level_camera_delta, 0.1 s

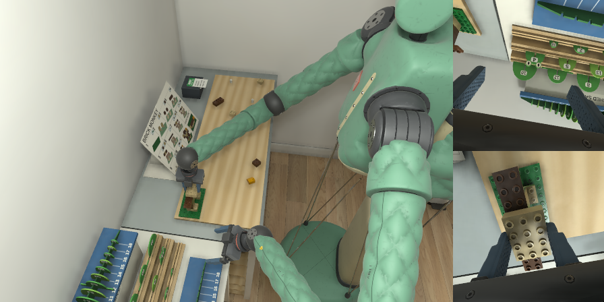R -159 1223 815, 0 100 0, 99 0 -14, 47. L -55 1162 526, -74 64 18, -24 0 -97, 110. Base. Camera 2112, -1 77 64, 100 1 0

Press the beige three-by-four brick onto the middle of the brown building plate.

R499504499500500500490 B500500500
